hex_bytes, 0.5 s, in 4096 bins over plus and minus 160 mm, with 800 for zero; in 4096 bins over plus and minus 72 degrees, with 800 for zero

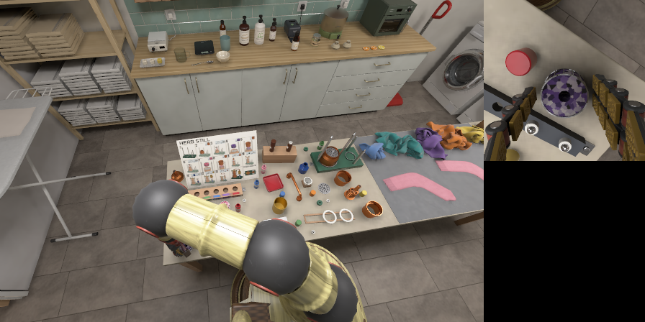R -268 1063 187, 1 100 0, -72 0 -70, 73. Base. Camera 1894, 0 84 54, 100 -1 0

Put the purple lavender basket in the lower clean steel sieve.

7F98037FE7F67F9800AD0800800800
